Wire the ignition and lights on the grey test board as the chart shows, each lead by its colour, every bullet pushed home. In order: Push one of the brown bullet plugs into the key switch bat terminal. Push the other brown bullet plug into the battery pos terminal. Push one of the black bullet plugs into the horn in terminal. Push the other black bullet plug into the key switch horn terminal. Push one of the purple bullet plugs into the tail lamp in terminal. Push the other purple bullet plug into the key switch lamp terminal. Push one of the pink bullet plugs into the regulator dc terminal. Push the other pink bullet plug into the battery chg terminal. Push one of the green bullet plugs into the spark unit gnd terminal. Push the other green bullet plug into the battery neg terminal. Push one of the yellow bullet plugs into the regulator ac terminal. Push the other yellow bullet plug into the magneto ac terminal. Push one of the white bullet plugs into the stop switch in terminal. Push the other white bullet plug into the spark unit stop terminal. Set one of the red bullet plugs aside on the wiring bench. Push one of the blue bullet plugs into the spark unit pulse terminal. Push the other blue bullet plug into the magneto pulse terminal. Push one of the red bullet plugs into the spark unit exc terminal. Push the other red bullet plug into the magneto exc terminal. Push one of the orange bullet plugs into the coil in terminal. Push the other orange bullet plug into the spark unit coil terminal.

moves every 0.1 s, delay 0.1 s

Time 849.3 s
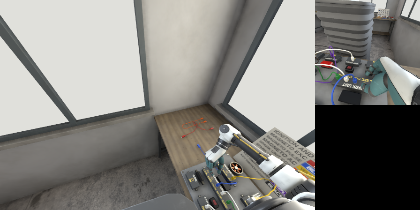C540 R575662301508585448402498482013t515527624i515566626m506543574r490540566l479539559e606601256

R494480537523496504500
R495487539526495506500
R497494539529495507500
R499501539531495509500
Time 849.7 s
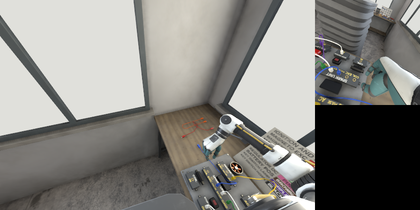C540 R573654317506597475403500476013t515527624i515566626m506543574r490540566l479539559e608593260

R501506539533496509500
R503512535532496510500
R505518530530497509500
R505521524527498509500
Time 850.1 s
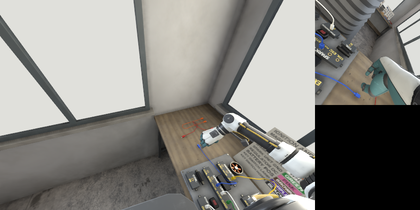C540 R573656335494598517405500469013t515527624i515566626m506543574r490540566l479539559e611588260

R505522519524500508500
R504521514520500506500
R503518508514501504500
R502513504510501502500
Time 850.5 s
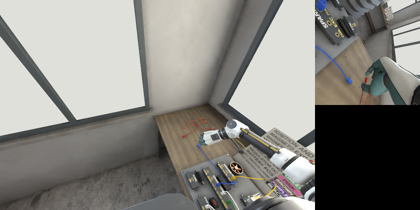C540 R574664345484587547405500468013t515527624i515566626m506543574r490540566l479539559e610592257

R501508501506501501500
R500504500504500501500
hold
R500500498
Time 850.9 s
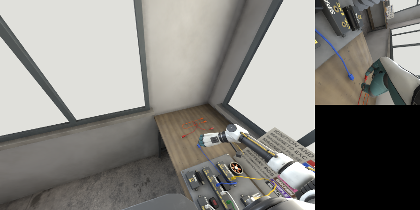C540 R575669348482581556405500469013t515527624i515566626m506543574r490540566l479539559e608596256

R500499497
hold
R500499497
R500504497502501500500
R499511496504502501500
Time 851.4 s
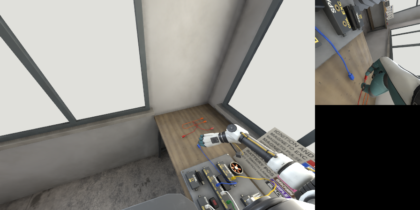C540 R575669348482581556405500468013t515527624i515566626m506543574r490540566l479539559e608596256

R499520495507504502500
R499525495508505502500
R499525496507504501500
R498520497504502501500
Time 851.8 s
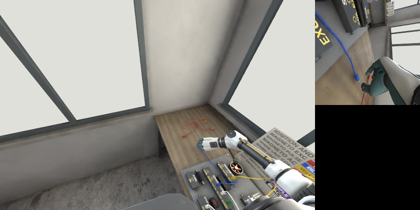C540 R575677347482575564404500473013t515527624i515566626m506543574r490540566l479539559e606601253

R498514499502501500500
R499510499
R499506499
R500504499
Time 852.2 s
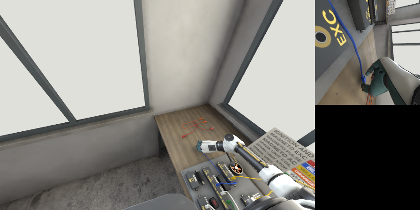C540 R574683348483573566403500474013t515527624i515566626m506543574r490540566l479539559e602607252

hold
hold
hold
Rt500504501i500494500
hold
